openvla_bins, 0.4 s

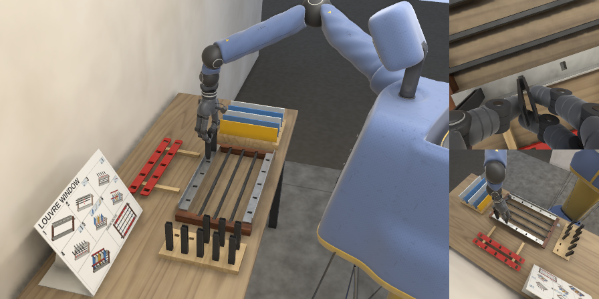R -69 -56 1968, -4 87 49, -59 38 -71, 0, tips 0 -12 175, 15 15 178, -15 5 175. Base. Camera 1213, 3 -83 -55

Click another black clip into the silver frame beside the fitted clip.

129 139 136 126 124 127 0 128 128 128 128 128 128 128 129 129 128 128 128
